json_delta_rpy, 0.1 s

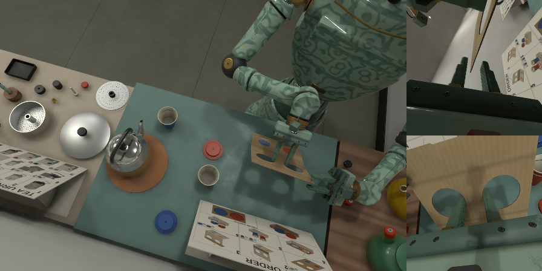R 514 -7 160, 80 17 -57, 21 -98 0, 33. L 542 104 208, 42 -86 29, 79 18 -59, 26. Base. Camera 862 -143 1019, -31 -14 -94, -53 85 5

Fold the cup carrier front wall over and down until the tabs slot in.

{"right": {"grip": 0.27}, "left": {"position": {"x": 1.2, "y": -3.0, "z": 1.0}, "rotation": {"roll": 0.1, "pitch": 0.3, "yaw": 0.0}, "grip": 0.21}}
